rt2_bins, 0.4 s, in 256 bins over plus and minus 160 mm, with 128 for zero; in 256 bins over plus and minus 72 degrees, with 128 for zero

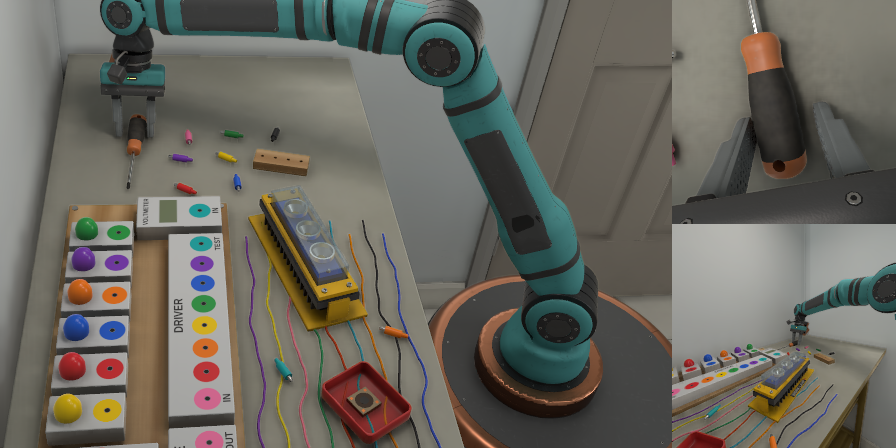R 873 -269 15, 1 24 -97, 100 -4 0, 46. Camera 772 1084 971, -17 -74 -65, -99 13 10

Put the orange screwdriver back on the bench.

0 128 128 139 126 128 128 149
